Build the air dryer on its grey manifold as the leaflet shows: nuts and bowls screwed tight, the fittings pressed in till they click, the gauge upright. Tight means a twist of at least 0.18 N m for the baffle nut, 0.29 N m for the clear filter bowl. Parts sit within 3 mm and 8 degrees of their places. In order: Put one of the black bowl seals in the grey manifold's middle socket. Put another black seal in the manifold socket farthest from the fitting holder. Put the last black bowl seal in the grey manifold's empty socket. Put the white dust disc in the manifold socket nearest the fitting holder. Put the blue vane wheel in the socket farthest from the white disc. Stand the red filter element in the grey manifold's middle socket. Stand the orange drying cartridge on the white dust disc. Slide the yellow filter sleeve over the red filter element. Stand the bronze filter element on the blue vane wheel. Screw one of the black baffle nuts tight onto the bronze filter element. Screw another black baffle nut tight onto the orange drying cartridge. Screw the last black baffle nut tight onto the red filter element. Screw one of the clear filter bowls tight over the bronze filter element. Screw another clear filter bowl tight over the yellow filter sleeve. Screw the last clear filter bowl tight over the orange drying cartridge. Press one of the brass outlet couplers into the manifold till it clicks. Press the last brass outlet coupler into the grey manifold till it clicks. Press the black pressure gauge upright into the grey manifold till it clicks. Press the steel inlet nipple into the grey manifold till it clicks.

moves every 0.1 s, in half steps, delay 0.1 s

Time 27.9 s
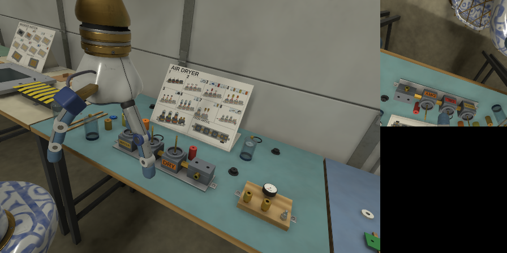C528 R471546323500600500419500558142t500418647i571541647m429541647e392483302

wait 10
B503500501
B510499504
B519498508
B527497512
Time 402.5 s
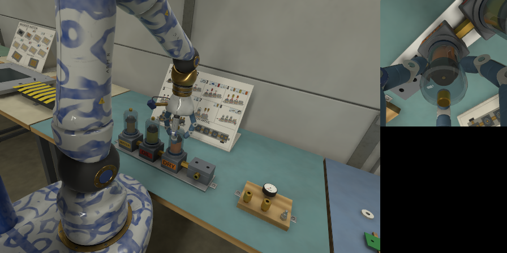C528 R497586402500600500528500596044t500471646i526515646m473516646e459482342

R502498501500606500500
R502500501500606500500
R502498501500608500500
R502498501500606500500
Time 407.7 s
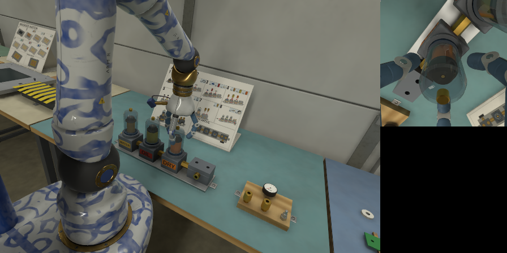C528 R497586402500600500520500598062t500461647i534520646m466520646e459482342

R501500498500396500500
R501500498500394500500
R500500500500394500500
R500500500500394500500
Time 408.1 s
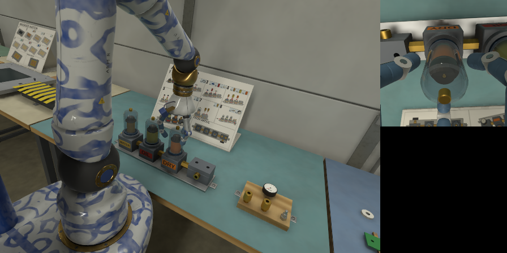C528 R497586402500600500443500582062t500461647i534520646m466520646e459482342

R500500500500394500500
R500500500500396500500
R500500500500396500500
R498500499501392498500
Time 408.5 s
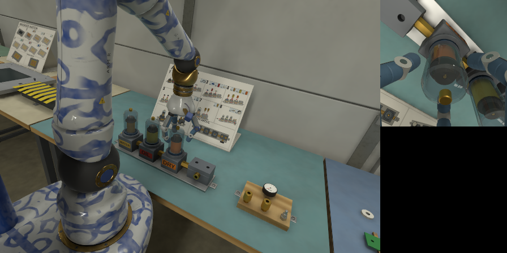C528 R497586402500600500401500515062t500461647i534520646m466520646e460482343

R498498499501392498500
R500498500500394500500
R502500501500420500500
R500500500500462500500
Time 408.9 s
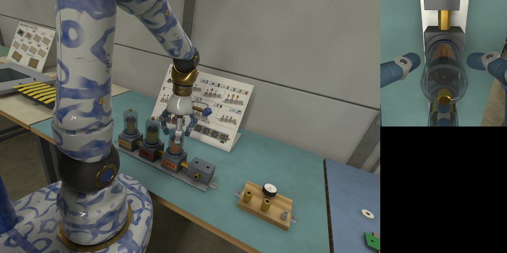C528 R497586402500600500420500440062t500461647i534520646m466520646e460482342

hold
hold
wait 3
R500502500
hold
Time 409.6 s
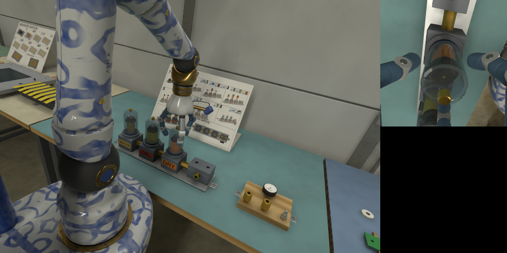C528 R497586402500600500426500433062t500461647i534520646m466520646e459482342

hold
hold
Rt500505500i496497500m504497500
hold
Rt500505500m504497500
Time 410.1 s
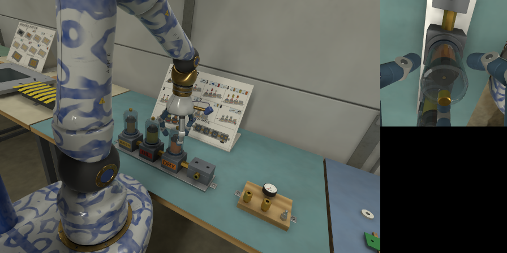C528 R497586402500600500426500433058t500463647i532519646m468519647e460482342

Rt500505500i496498500m504498500
Rt500505500i496498500m504498500
Rt500505500i496498500m504498500
Rt500501500i500501500m501499500
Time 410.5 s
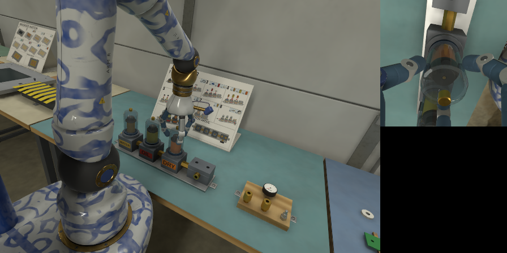C528 R497586402500600500426500433048t500469647i528516647m472516647e460482342

Rt500509497i489494496m511494496
Rt500518493i478487490m522487490
Rt500525489i470482484m530483484
R500498500500524500500i471483485
R500498500500568500500t500523490i471484485m528484485
R500498500500596500500
R500498500500604500500
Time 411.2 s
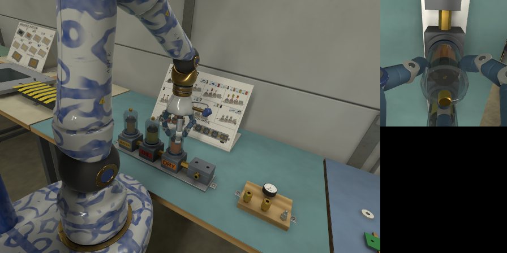C528 R497587402500600500412500453044t500471646i527515646m474515646e460482343

R500498500500606500500
R500498500500604500500
R502498501500604500500
R502498501500606500500
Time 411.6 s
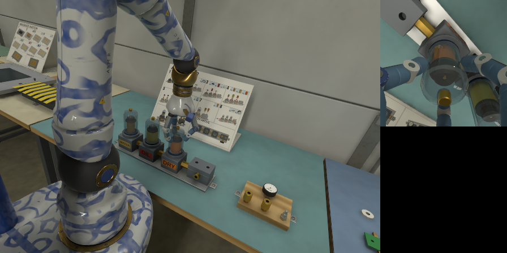C528 R497587402500600500405500530044t500471646i527515646m474515646e460482343

R501498502500606500500
R501498502500606500500
R502498501500606500500
R502498501502606501500i470486485
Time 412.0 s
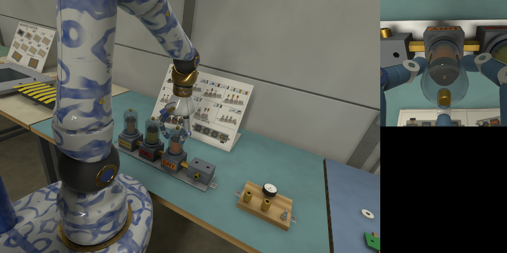C528 R497587401500600500457500590044t500471646i528514646m475515646e460482343

R501498502502606501500
R501496502500604500500
R503496503500604500500
R504498501500606500500
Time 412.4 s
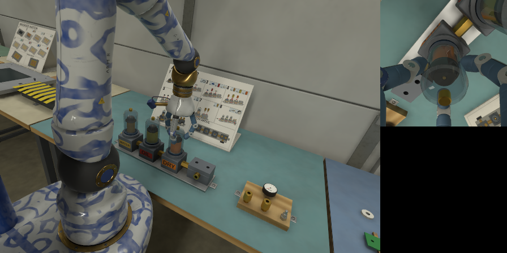C528 R497587401500600500536500593044t500471646i527514646m474515646e460482342

R504496501500606500500
R504496501500606500500i469488485m525482486
R503496503501582498500
R503496505502540499500i464493484m519478486
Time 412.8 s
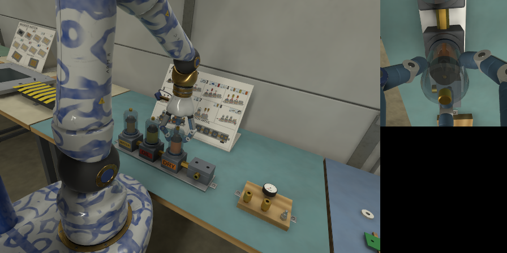C528 R497587401500600500592500538044t500470646i531510646m479518645e460482342

Rt500524489i463497484m517474486
Ri464499485m517472486
R503496503500504500500i463500484m516470485
hold
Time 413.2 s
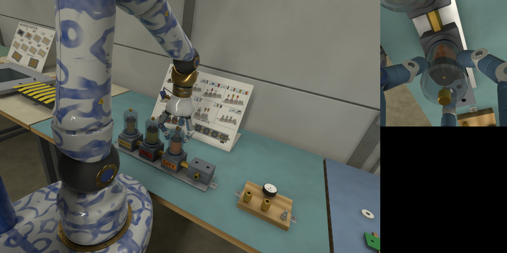C528 R497587401500600500597500523044t500471646i530507646m480521646e459482342

Rt501523490i463502484m516468485
Rt500512496i481496494m512486494
Rt500501500i501500500m501500500
Rt500499500m500501500
Rt500499500i501502500m499500500
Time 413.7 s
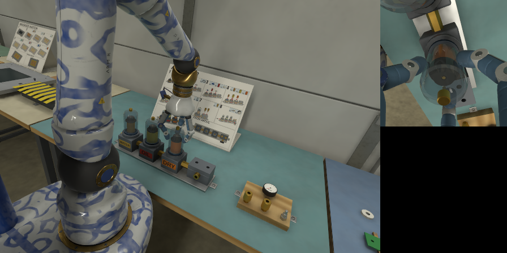C528 R497587401500600500597500523045t500469647i531507646m479522646e460482342

Rt500499499i501502500m498500500
Rt500499499i502502500m498501500
Rt500494499i504507500m491501500
Rt500493500i503508501m490499501
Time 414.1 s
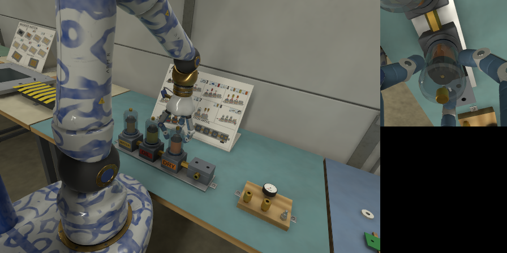C528 R497586402500600500598500521050t500466646i532509646m477523646e460482342

Ri501508500m491498500
Rt500498500i500505500m495497500
Rt500501500i499503500
Ri500502500
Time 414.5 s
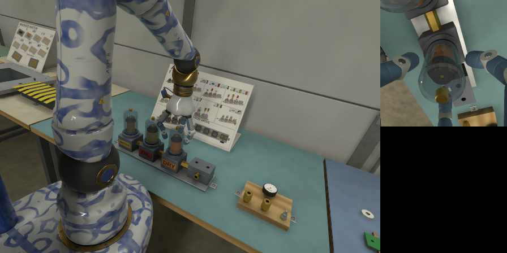C528 R497586402500600500598500521062t500460646i534517646m468521646e460482342

hold
hold
R500476500
R501454498
R499446498
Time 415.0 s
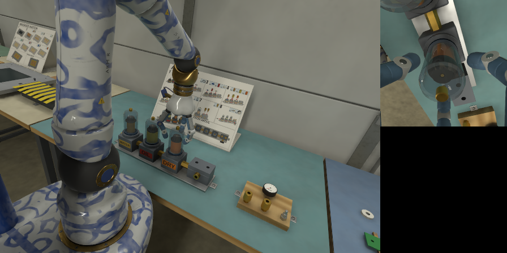C528 R497584402500600500598500521062t500461646i534519646m467520646e459482341

R500448500
R500468500
R500490500
hold
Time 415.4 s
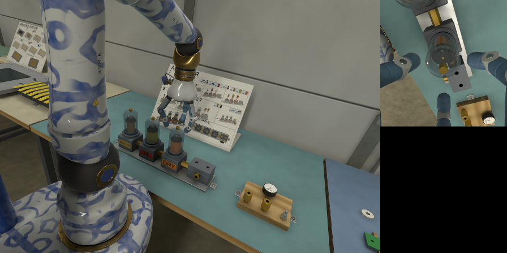C528 R497574401500600501598500521062t500461646i534519646m467520646e456482337

hold
R508484492500502500500t500502500i498499500m502498500
R521472483500506500500t500508500i493497500m507496500
R542480468500512500500t500511500i490495500m510494500
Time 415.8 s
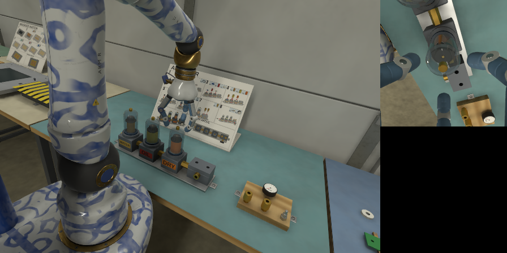C528 R498573401500600501598500521061t500462646i534519646m467519646e456482337

R563496453500516500500t500511500i490495500m509495500
R578512445498518499500t500507498i491495497m509494497
R585524443498520499500t500501500i499500500m501499500
R587530443500520500500t500501500i498499500m502499500
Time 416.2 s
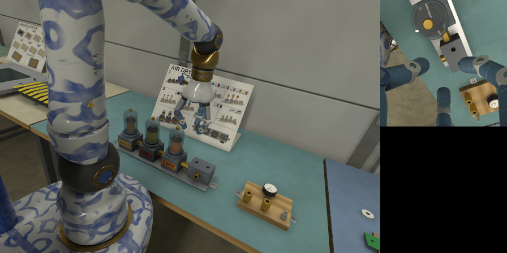C528 R511571392500600501600500510038t500474646i524514646m477513646e457482336

R587534443501520498500t500511497i487492495m514492495
R585538447499518498500t500500501i500500501m500500501
R587540450499518498500t500503500i496497499m505497499
R587542450499518498500t500494502i506504503m493504503
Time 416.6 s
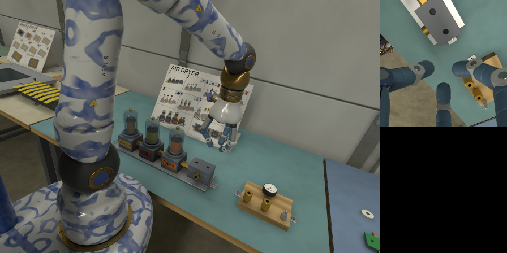C528 R530579380499600501600501495021t500480644i516509643m485509644e466483342

R583544449499518498500t500497501
R578548453499516498500
R570552459501514498500i502501501
R545548473501510498500
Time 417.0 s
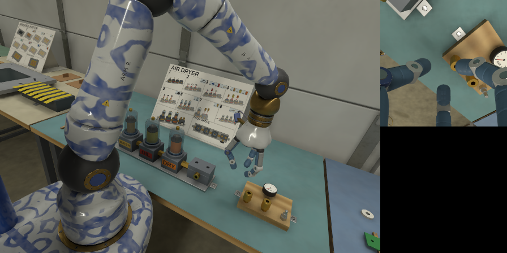C528 R549589368499600500598501481034t500474646i521513646m479512646e480487349

R523542484
R510524494
hold
hold
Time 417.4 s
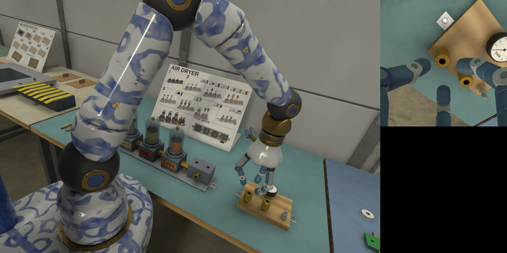C528 R555597364500600500597500477035t500474647i522513647m478512646e488490352

hold
R498528499e513506497
R496552499
R496556499
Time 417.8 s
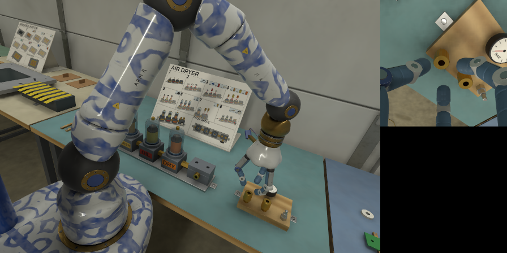C528 R555600364500600500597500477035t500474647i522513647m478512646e489491352

R498548499
R500528500
R500508500
hold
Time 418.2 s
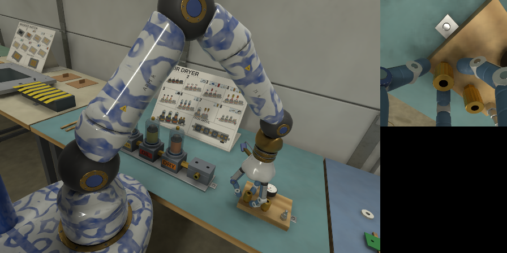C528 R555610364500600500597500477035t500474647i522513647m478512646e494494354

hold
Rt500503500i498498500m502499500
Rt500505500i496497500m504498500
Rt500505500i496497500
Rt500505500i495497500m504498500
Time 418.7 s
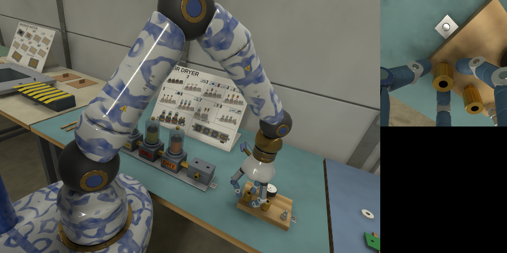C528 R555610364500600500597500477031t500477647i521512647m480512647e494494354

Rt500505500i495498500m504498500
Rt500505500i495498500m504498500
Rt500505500i495497500m504497500
Rt500500499i498498500m500499500
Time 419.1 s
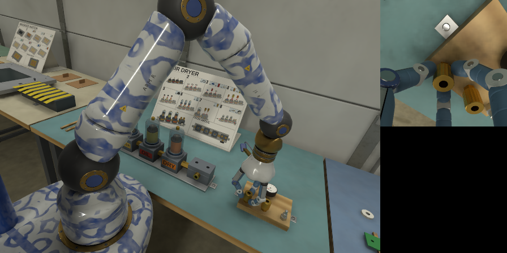C528 R555610364500600500597500477020t500482647i516509647m484510647e494494354

Rt500508496i490494494m510494495
Rt500516491i480489487m520489487
Rt500519490i477487484m523487485
Rt500515493i483489489m518490489
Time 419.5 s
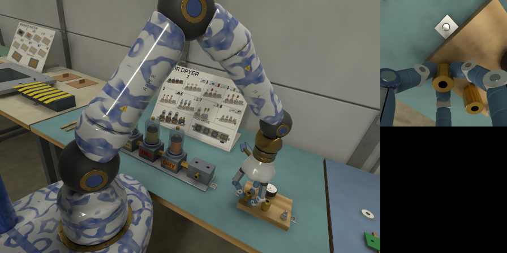C528 R555610364500600500597500477016t500484646i513508646m486508646e494494354

hold
hold
R500482500
R500464500
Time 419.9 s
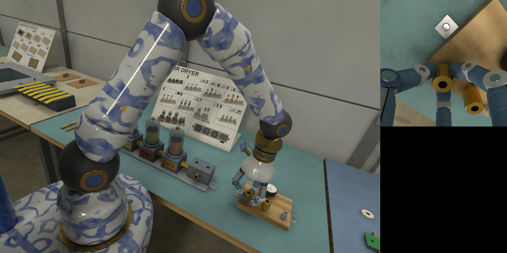C528 R555609364500600500597500477016t500484646i513508646m486508646e494494354

R495458503500504500500
R490456507500508500500t500516492i483488489m519489489
R482462514500516500500t500518490i480487486m521487486
R476470518499524502500t500520489i478485484m523486484
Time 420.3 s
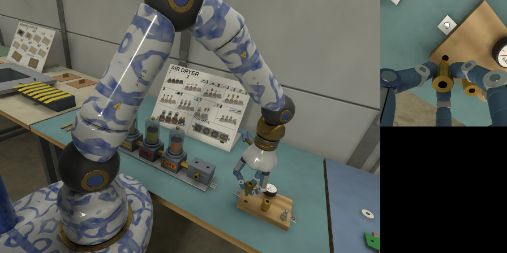C528 R553600365501600500596499472016t500484646i513508646m486508646e488491352

R468476524499530502500t500521488i477485483m524486483
R460480530500534500500
R455482533500534500500
R455482535499534502500
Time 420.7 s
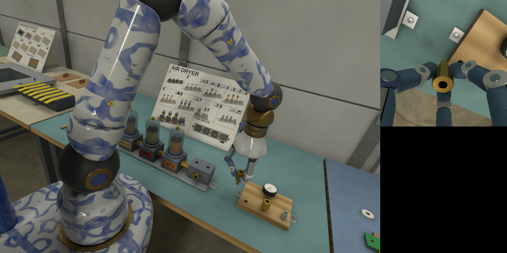C528 R545595371501600500587499451015t500484646i513508646m486508646e481488351

R453484535499536502500
R455486535500536500500
R455486535500536500500
R455486535501534502500
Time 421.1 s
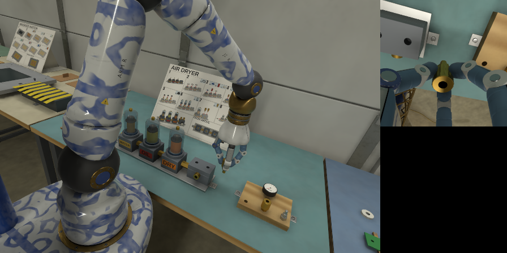C528 R535592379501600500570499429015t500484646i513508646m486509646e474485350

R453488535501534502500
R453488535500536500500i478484484m523484484
R456492531500536500500
R460496530500534500500
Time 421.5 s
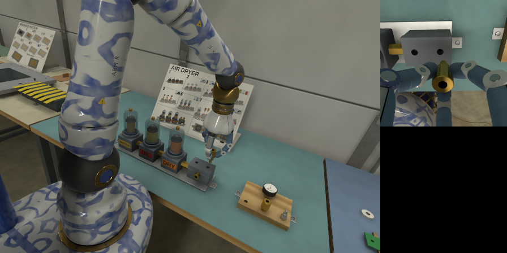C528 R525589387501600500548500412015t500484646i513508646m486508646e468484347

R466502526499528502500
R473508522501522502500
R481518515502514501500
R487526509500506500500
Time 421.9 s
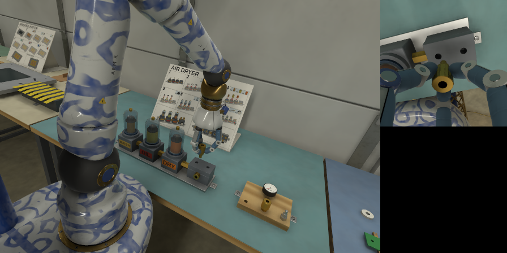C528 R518590392500600500530500405015t500484646i513508646m486508646e466483347

R493518504
hold
hold
R501506498504500501500
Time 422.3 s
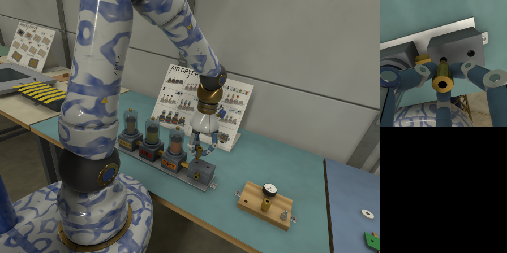C528 R516594393500600500529500404015t500484646i513508646m486508646e466484349

R501512498
R501512498502500501500
R501508498
R499504498i478483484
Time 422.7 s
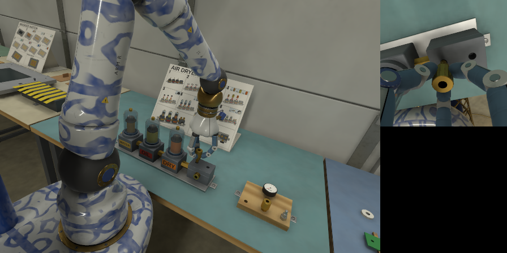C528 R516596392500600502528502404015t500484646i513508646m486508646e467484350

R499504498
R500506500
R500508500
R500504500
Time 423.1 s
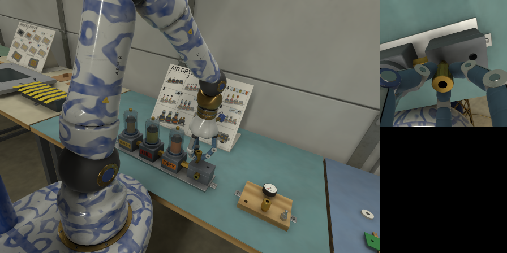C528 R516597392500600502528502404015t500484646i513508646m486508646e467484350

hold
hold
R500504500t500527484i472480476m529481477
R500510500t500528482i470479474m530480475
R500512500
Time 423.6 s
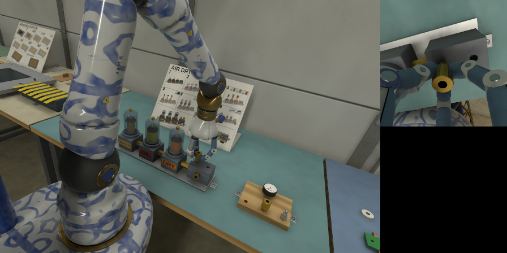C528 R516599392500600502528502404015t500484646i513508646m487508645e468484351

R500512500
R500514500
R500516500
R500516500500500500500
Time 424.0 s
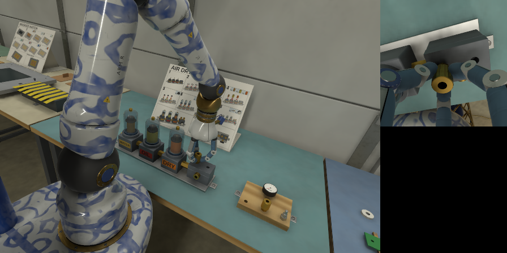C528 R516600392500600502529502404014t500484646i512508645m487508645e468484352

R500518500i469481474m532481474
hold
R500516500
R500508500
R500502500
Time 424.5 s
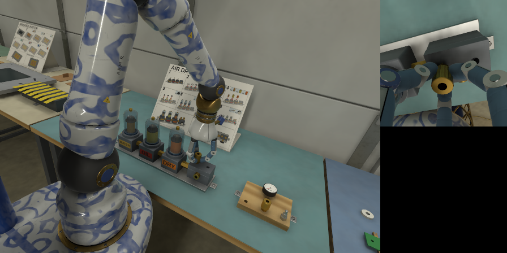C528 R516600392500600502529502404014t500484645i512508645m487509645e468484352

R500494500
R500490500
R500490500
hold
hold
